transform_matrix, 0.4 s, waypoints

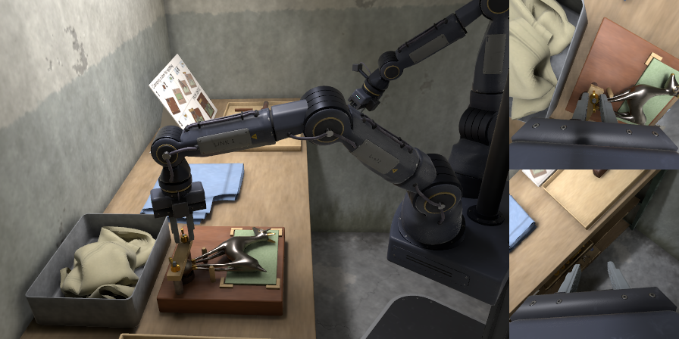R 452 -107 156, 52 10 -85, -5 -99 -14, 50. L 447 625 127, -1 1 -100, -56 -83 0, 21. Base. Camera -211 1105 731, 59 -65 -49, -76 -65 -5
right matrix: 0.854 -0.051 0.518 0.452 -0.118 -0.988 0.097 -0.107 0.507 -0.144 -0.850 0.156; gripper: 0.050
left matrix: 0.829 -0.560 -0.008 0.447 -0.560 -0.829 0.009 0.625 -0.012 -0.003 -1.000 0.127; gripper: 0.021
base: 0.000 0.000 0.000

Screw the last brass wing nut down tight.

left matrix: 0.829 -0.559 -0.006 0.447 -0.559 -0.829 0.006 0.626 -0.008 -0.002 -1.000 0.126; gripper: 0.038
